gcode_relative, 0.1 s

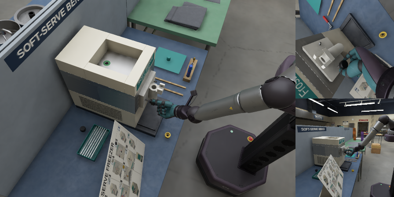R 630 280 255, 100 7 0, 2 -34 -94, 16, tips 15 25 124, 16 67 126, 6 45 64, -10 43 56, -22 42 51. Base. Camera 443 847 1188, 20 -51 -83, -90 -43 4

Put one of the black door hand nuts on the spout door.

G91 G1 X2.4 Y-0.3 Z-0.6 A0.1 B0.1 C0.4 S1.0
